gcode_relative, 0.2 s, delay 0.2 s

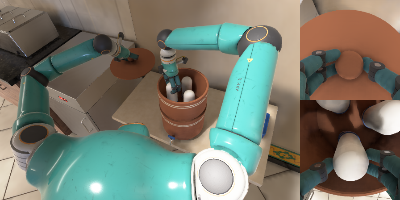R 467 -60 349, 0 -2 -100, -79 -61 1, 41, tips 0 -29 144, 12 29 146, -12 28 146. L 591 156 412, 66 -11 -74, -17 -99 -1, 27, tips 0 23 145, 12 -21 145, -12 -21 146. Base. Camera -101 -178 932, 61 25 -75, 22 -96 -14

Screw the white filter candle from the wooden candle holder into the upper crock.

T1 G91 G1 X3.7 Y1.6 Z-2.8 A0.0 B0.0 C0.0 S25.7
T2 G91 G1 X0.0 Y0.0 Z0.0 A0.0 B0.0 C0.0 S12.3
